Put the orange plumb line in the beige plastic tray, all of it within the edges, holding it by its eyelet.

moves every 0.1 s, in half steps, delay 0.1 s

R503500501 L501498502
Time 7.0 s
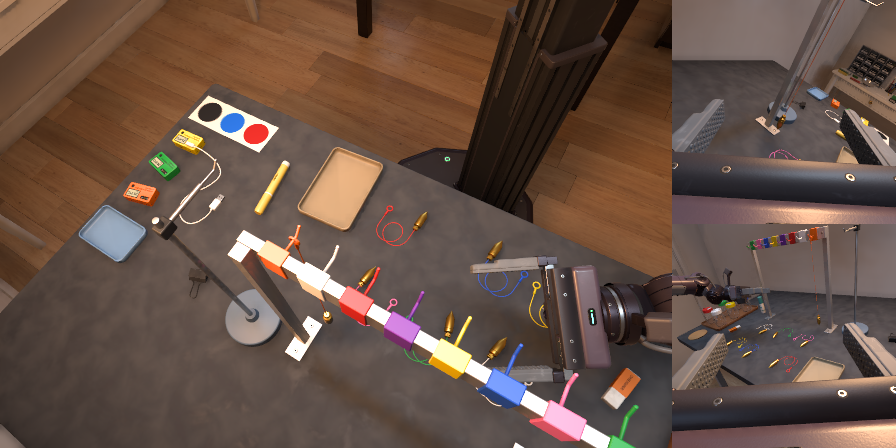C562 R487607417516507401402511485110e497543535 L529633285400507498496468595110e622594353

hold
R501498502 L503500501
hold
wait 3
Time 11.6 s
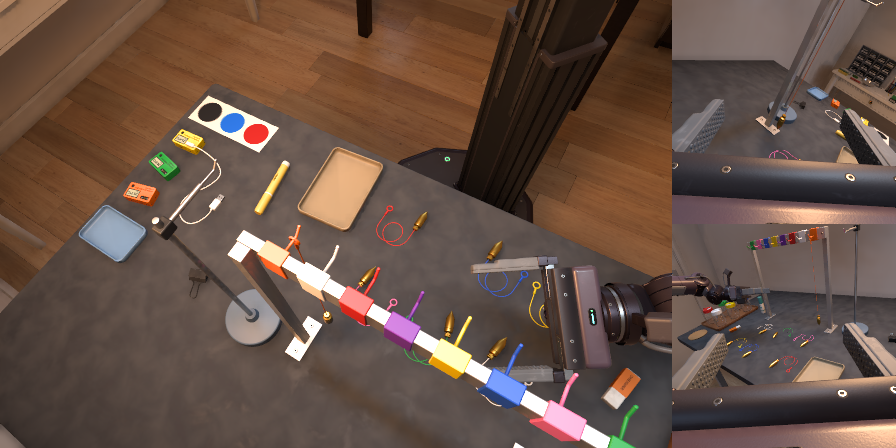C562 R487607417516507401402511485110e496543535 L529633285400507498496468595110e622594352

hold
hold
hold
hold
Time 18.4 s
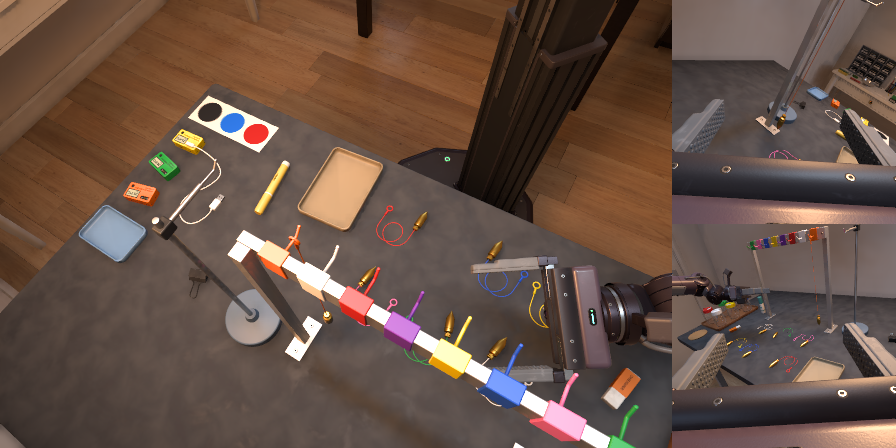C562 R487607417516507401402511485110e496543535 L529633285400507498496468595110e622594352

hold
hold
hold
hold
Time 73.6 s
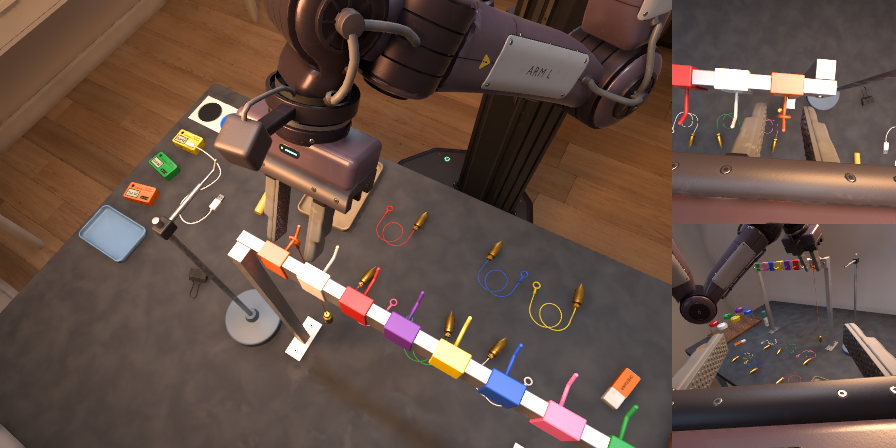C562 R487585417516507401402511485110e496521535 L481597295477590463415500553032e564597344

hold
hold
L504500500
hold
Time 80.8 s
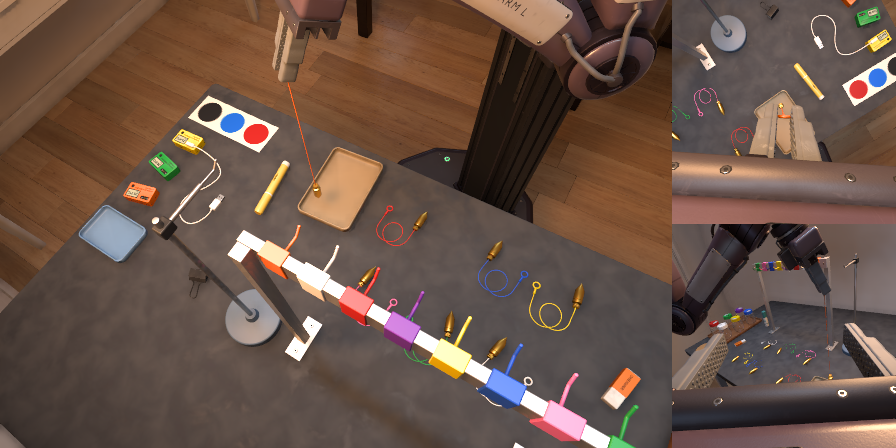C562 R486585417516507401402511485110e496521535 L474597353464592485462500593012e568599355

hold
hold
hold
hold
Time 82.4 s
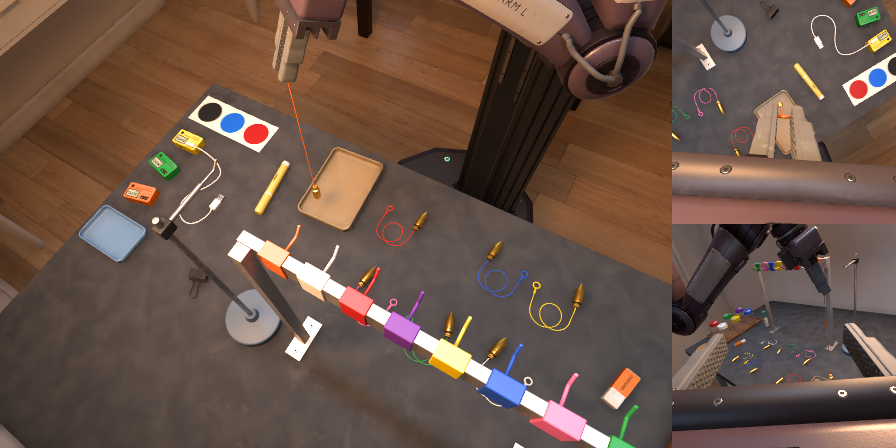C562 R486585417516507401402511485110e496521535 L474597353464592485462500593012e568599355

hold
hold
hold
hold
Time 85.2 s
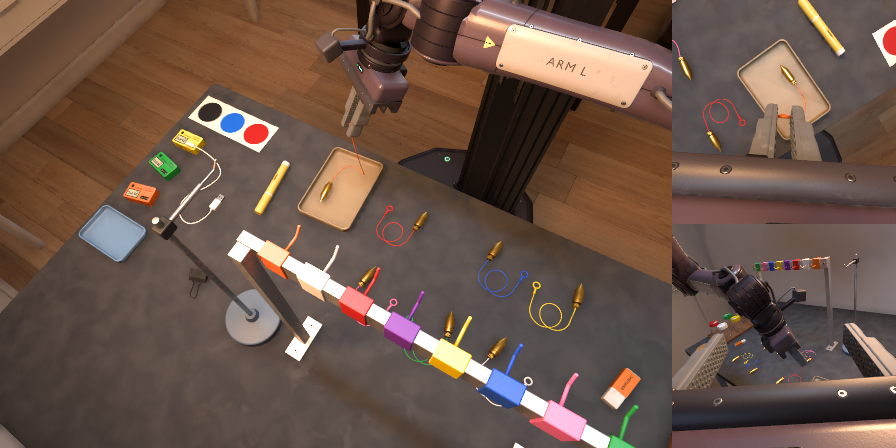C562 R487585417516507401402511485110e496521535 L491642361464592485463500593012e582582316

L471560452e488502500
L466558468e477508504
L464556486e464514506
L472554504e463516507
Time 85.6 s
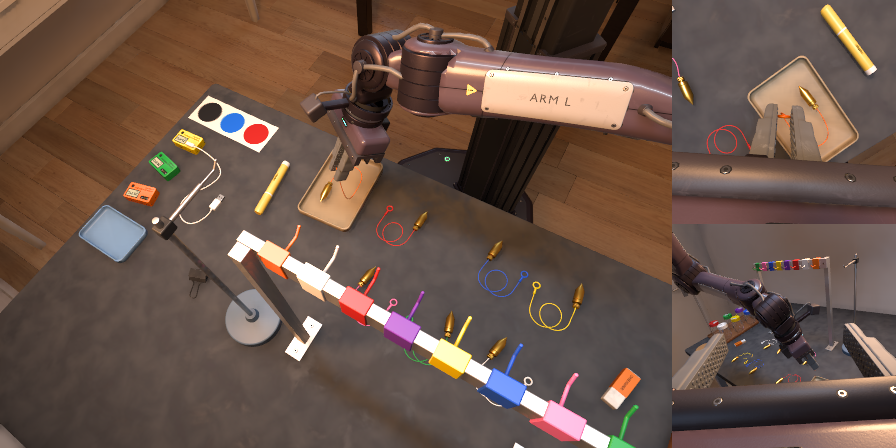C562 R486585417516507401402511485110e497521535 L483656352464592485463500593012e577583317

L487552521e466514510
L504550532e474508507
L520548535e482506508
L527544535
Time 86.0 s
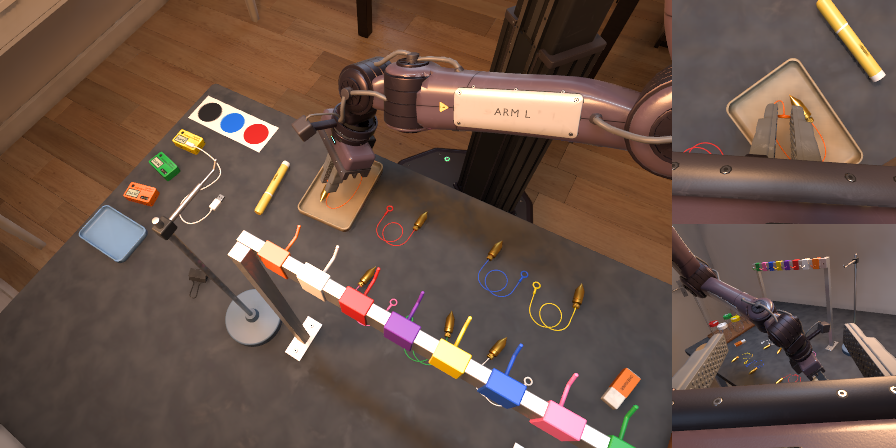C562 R486585417516507401402511485110e496521535 L481668357464592485463500593012e572586319

L528538533
L525528527
L520520523
L513512515
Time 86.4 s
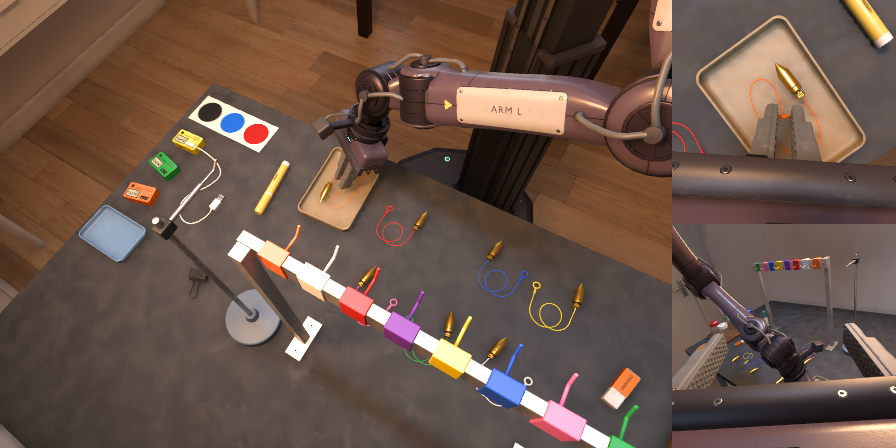C562 R487585417516507401402511485110e497521535 L486676364464592485463500593012e570587320

L507506508
L504502503
hold
hold
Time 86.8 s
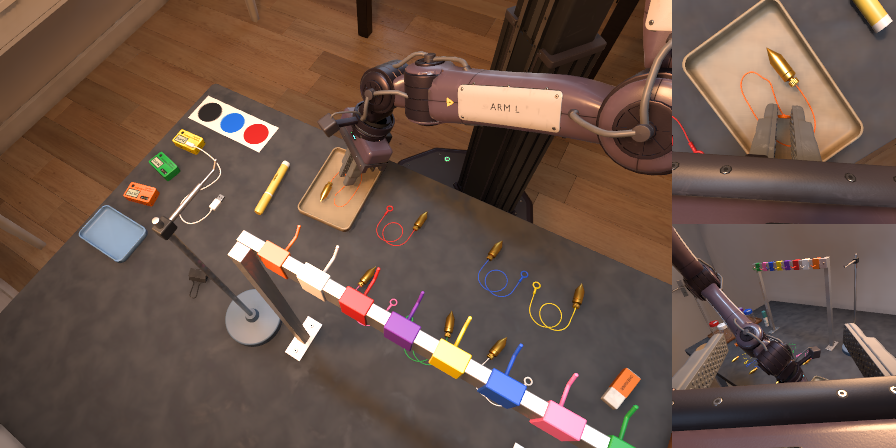C562 R487585417516507401402511485110e497521535 L488677365464592485463500593012e569587321

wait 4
L502500499500500500513
hold
hold
hold
L503500501
hold
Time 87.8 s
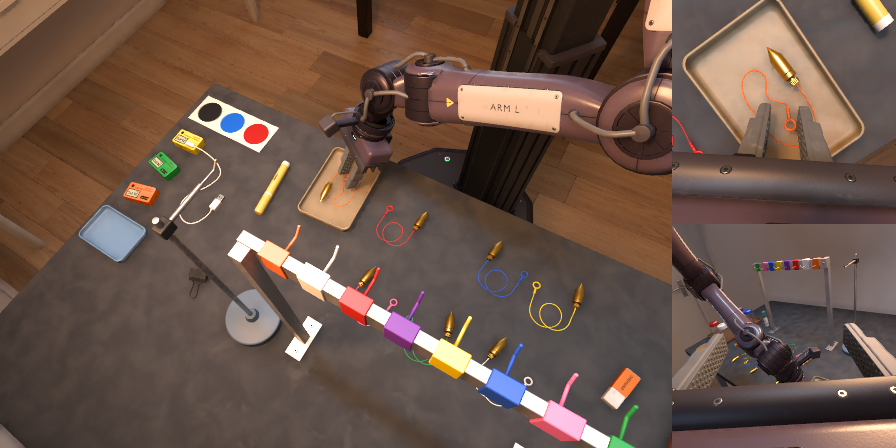C562 R486585417516507401402511485110e497521535 L488678365464592485463500593025e569587321

L503494501
L504482500
L507464501501500502520
L514442504
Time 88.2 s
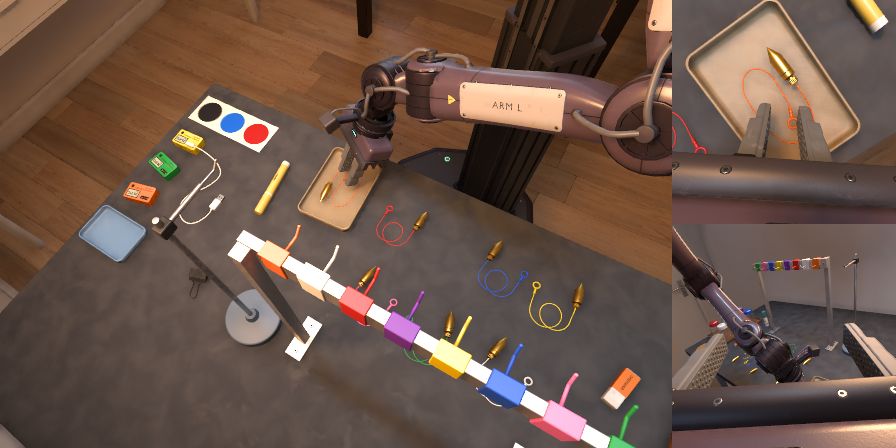C562 R486585417516507401402511485110e497521535 L488673366464592486463500593025e570586319

L517424506500500500540
L519414505
L519416505
L516428505
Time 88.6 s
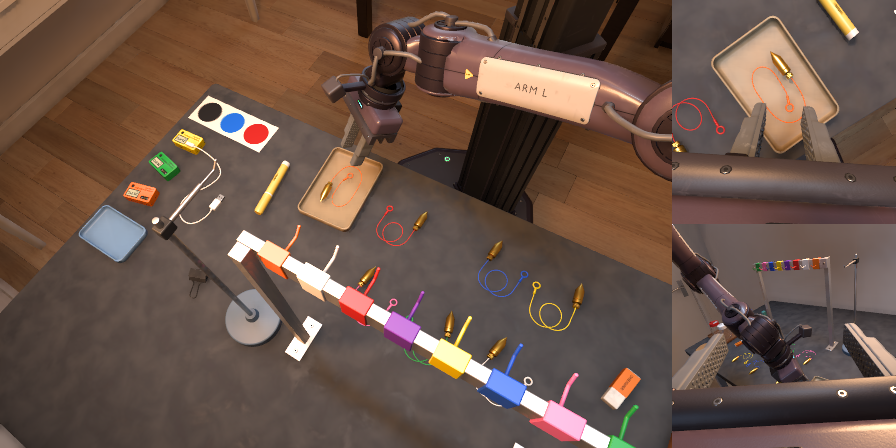C562 R487585417516507401402511485110e497521535 L492655367463592486463500593047e574582314

L511448503
L504474500
hold
hold
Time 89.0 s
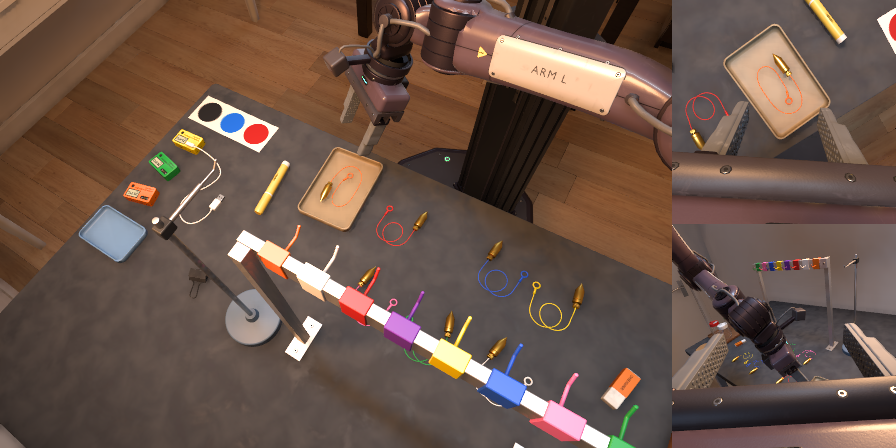C562 R487585417516507401402511485110e497521535 L493648367464592486463500593065e576581313

hold
L503500501
hold
hold
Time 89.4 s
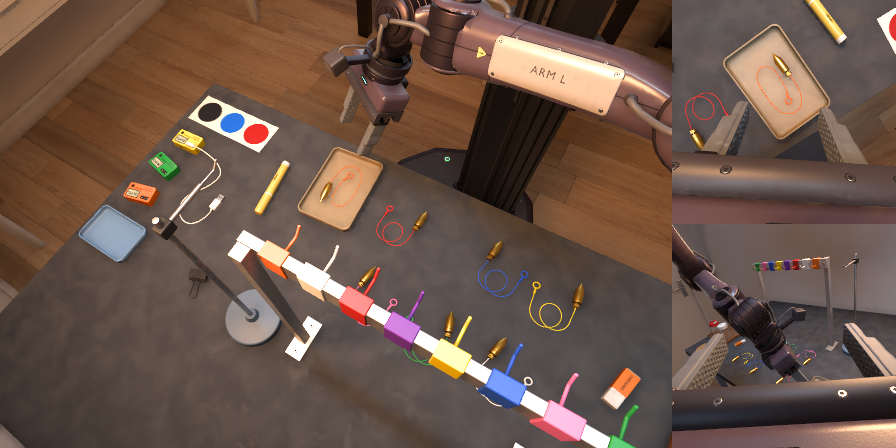C562 R486585417516507401402511485110e497521535 L493648368464592486463500593065e576581313

hold
hold
hold
hold
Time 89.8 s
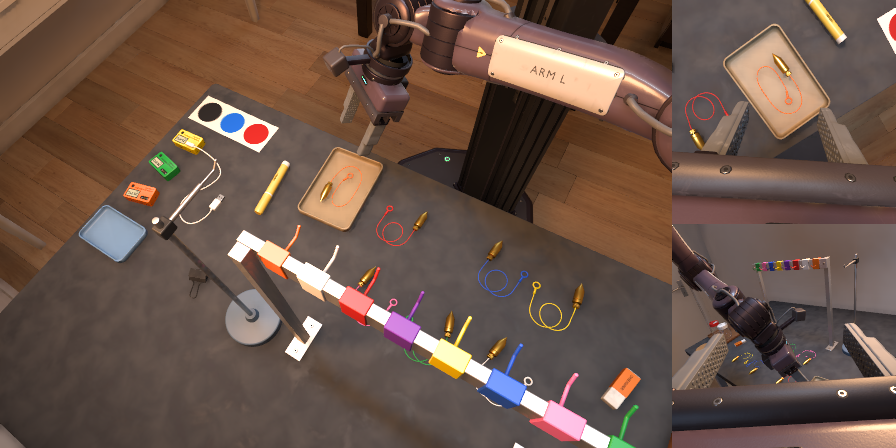C562 R487585417516507401402511485110e497521535 L493649368464592486463500593065e576581313

done
